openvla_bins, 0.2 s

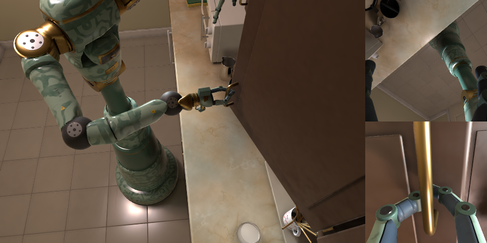R 138 -77 747, 98 -17 15, -22 -84 49, 0, tips 0 2 93, 0 4 97. L 125 -326 788, 3 50 87, -64 67 -36, 83, tips 0 50 96, 0 -49 97. Camera 2064, -3 -50 -87

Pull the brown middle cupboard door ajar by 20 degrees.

127 128 128 128 128 128 1 128 117 137 128 142 146 128 128 128 128 128 128 255 128 128 128 128 128 128
